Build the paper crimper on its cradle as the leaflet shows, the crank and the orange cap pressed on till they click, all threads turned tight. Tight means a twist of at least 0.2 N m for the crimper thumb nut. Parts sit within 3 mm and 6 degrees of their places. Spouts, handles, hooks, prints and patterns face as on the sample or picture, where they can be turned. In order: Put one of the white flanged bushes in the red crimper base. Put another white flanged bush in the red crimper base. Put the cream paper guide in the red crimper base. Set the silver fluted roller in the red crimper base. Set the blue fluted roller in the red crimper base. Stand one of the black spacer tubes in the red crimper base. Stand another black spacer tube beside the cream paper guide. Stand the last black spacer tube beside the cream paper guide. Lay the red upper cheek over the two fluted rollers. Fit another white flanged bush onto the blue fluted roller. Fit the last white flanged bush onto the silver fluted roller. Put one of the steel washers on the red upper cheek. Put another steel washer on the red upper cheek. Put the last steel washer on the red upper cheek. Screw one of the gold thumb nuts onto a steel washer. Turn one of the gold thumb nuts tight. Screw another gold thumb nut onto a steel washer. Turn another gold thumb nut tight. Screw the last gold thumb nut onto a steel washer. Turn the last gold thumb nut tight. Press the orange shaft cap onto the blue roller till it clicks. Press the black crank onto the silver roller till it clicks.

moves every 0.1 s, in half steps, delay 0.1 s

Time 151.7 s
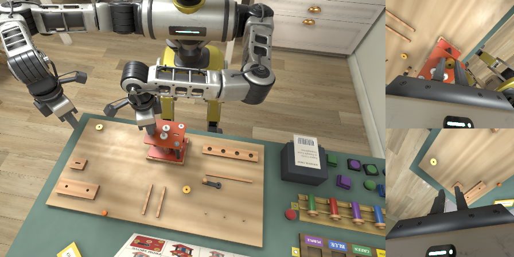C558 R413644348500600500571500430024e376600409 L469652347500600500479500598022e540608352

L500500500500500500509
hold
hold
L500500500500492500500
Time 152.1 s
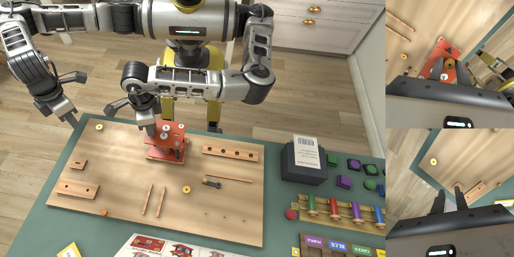C558 R413644348500600500571500430024e376600409 L469652347500600500479500598031e540608352

L500500500500456500500e500496500
L500500500500418500500
L500500500500398500500
L500500500500394500500e500494500
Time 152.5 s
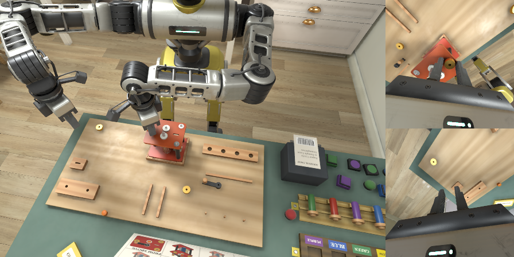C558 R413644348500600500571500430024e376599409 L469652347500600500442500582031e540608352

L500500500500392500500
L500500500500392500500
L500502500500394500500e498494501
L499500498500394500500
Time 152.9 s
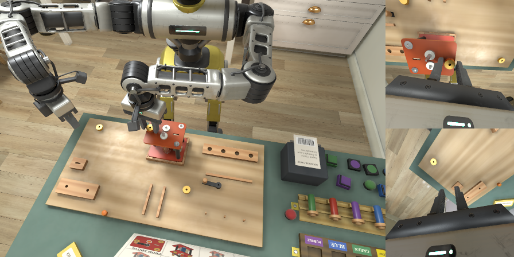C558 R413644348500600500571500430024e375599409 L469652347500600500403500526031e541607352

L500498500500394500500
L500498500502392499500e498494501
L500500500502392499500
L500500500500394500500
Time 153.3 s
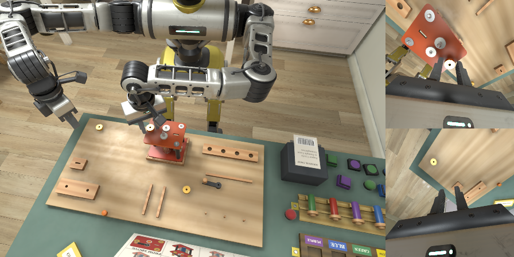C558 R413644348500600500571500430024e375599409 L469652347500600500413500450031e541606352

L500500500500394500500e504492501
L500500500500394500500
L500500500500394500500
L500500500500394500500
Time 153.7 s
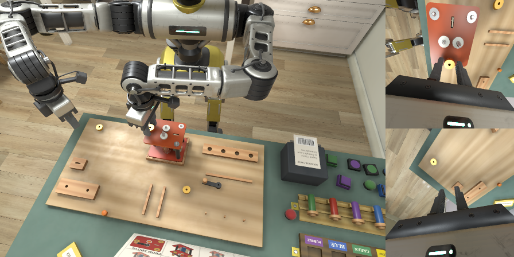C558 R413644348500600500571500430024e375599409 L469652347500600500483500401031e541604352

L500500500502392499500e502490501
L500500500502392499500
L500500500500394500500
L500500500500394500500
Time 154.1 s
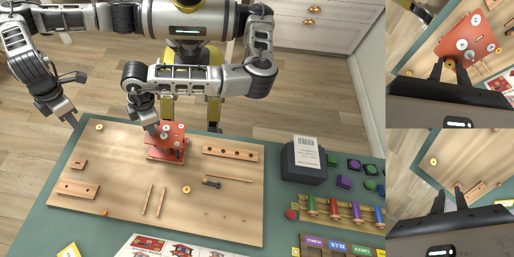C558 R413644348500600500571500430024e376599409 L469652347500600500550500413031e541603353

L500500500500394500500e502490501
L500500500502394499500
L500500500502394499500
L500500500500392500500e501488502
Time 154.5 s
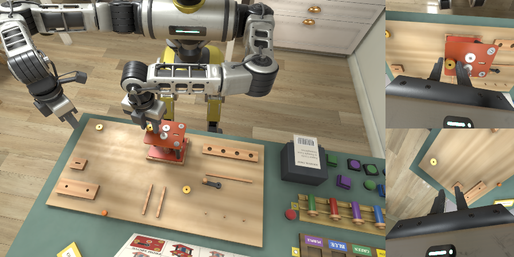C558 R413644348500600500571500430024e376599409 L469652347500600500596500473031e541601353

L500500500500392500500
L500500500500394500500
L502500499500394500500
L500500500500400500500e499486502
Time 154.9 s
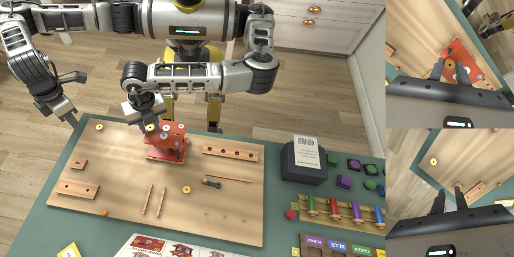C558 R413644348500600500571500430024e376599409 L469652347500600500587500549031e541600353

L500500500500436500500
hold
hold
L500500500500500500480
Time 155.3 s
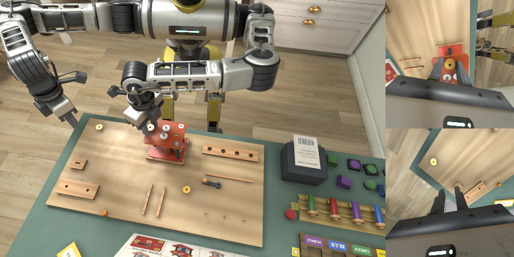C558 R413644348500600500571500430024e376599409 L469652347500600500554500584031e541598353

hold
hold
hold
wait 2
L500500500500544500500
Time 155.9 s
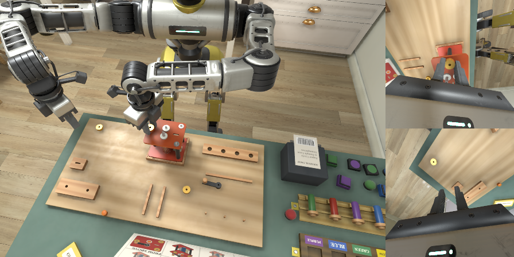C558 R413644348500600500571500430024e376599409 L469652347500600500554500584022e541598353

L500500500500588500500
L500500500500606500500
L500500500500606500500e498508499
L500500500500606500500
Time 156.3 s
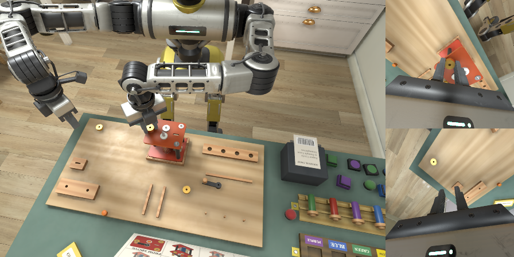C558 R413644348500600500571500430024e375599409 L469652347500600500592500538022e541600353

L500500500500606500500
L500500500500606500500e502506499
L500500500500608500500
L500500500500608500500
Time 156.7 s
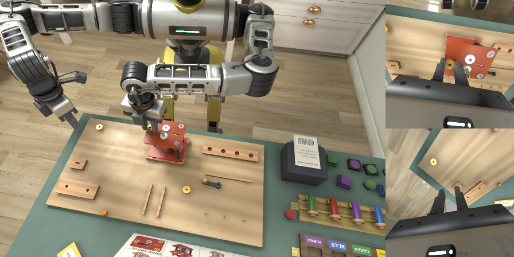C558 R413644348500600500571500430024e375599409 L469652347500600500588500453022e541602353

L500500500500606500500
L500500500500606500500e502504499
L500500500500608500500
L500500500501608502500
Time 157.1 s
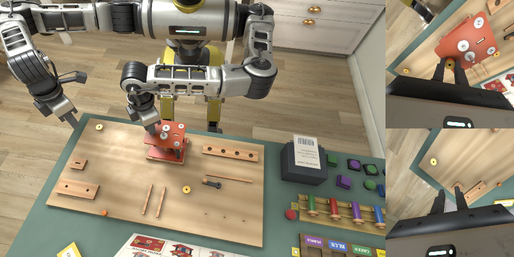C558 R413644348500600500571500430024e376599409 L469653347500600500539500408022e541603352

L500500500501606502500
L500500500500606500500e500504500
L500500500500606500500
L500500500500606500500
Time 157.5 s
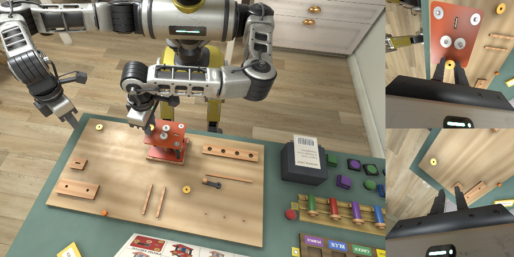C558 R413644348500600500571500430024e375599409 L469653347500600500462500407022e541605352

L500500500501608502500e502500499
L500500500501608502500
L500500500498606501500
L500500500498606501500
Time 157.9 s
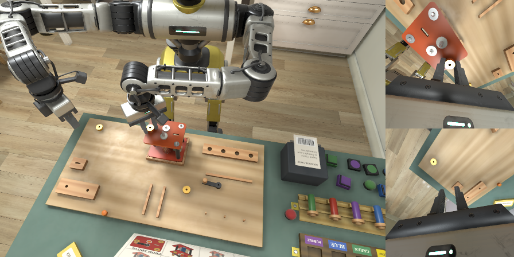C558 R413644348500600500571500430024e376599409 L469653347500600500408500461022e541605352

L500500500501608502500
L500500500501608502500e502500499
L500500500501606502500
L500500500501606502500
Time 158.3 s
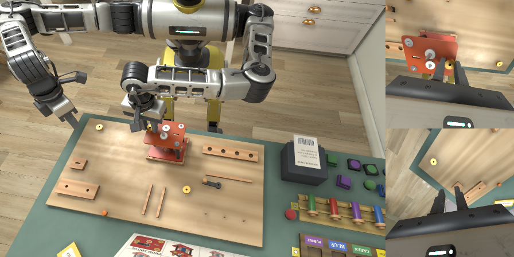C558 R413644348500600500571500430024e376600409 L469653347500600500412500547022e540607352

L500500500501606502500
L500500500501606502500
L500500500501600502500e502500499
L500500500500564500500
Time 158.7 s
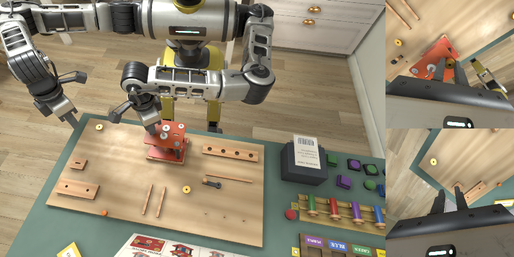C558 R413644348500600500571500430024e376600409 L469653347500600500460500592022e540608352

L500500500500524500500
hold
hold
L500500500500500500510
L500500500500500500509
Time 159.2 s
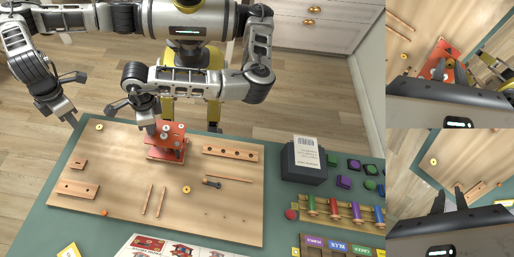C558 R413644348500600500571500430024e376600409 L469653347500600500479500598022e540608352

hold
hold
L500500500500492500500
L500500500500456500500
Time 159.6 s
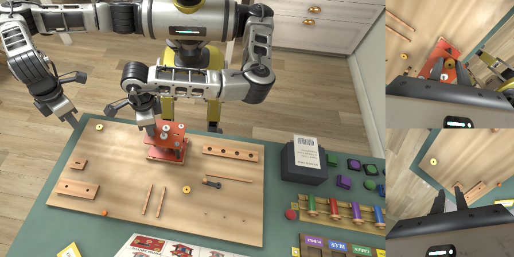C558 R413644348500600500571500430024e376600409 L469653347500600500478500598031e540608352

L500500500500418500500
L500500500500398500500
L500500500500394500500e500494500
L500500500500394500500
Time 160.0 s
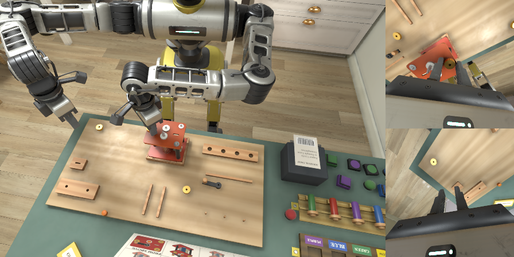C558 R413644348500600500571500430024e376600409 L469653347500600500434500576031e540608352

L500500500500394500500
L500500500500392500500e504494501
L500500500500392500500
L500500500500394500500
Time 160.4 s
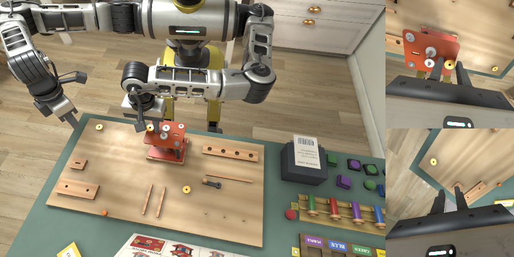C558 R413644348500600500571500430024e376600409 L469653347500600500400500507031e541607352

L500500500502394499500
L500500500502394499500e498492501
L500500500500392500500
L500498500500392500500
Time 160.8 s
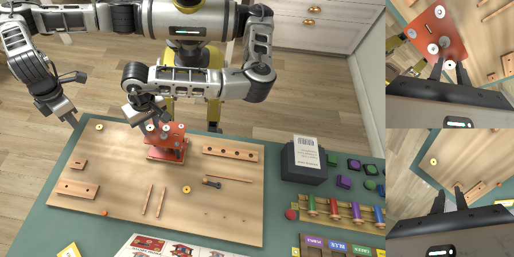C558 R413644348500600500571500430024e376600409 L469653347500600501424500435031e541606352

L500500500500394500500
L500500500500394500500e502488501
L500500500500394500500
L502500499502394499500
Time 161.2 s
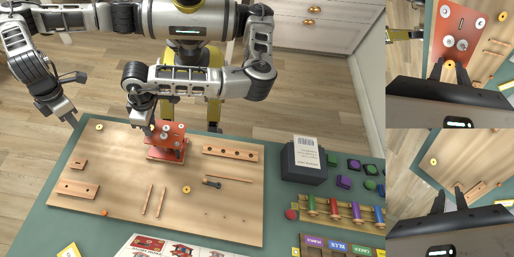C558 R413644348500600500571500430024e375599409 L469653347500600500493500400031e541604352

L502500499502392499500
L500500500500392500500
L500500500500394500500e502488501
L500500500500394500500
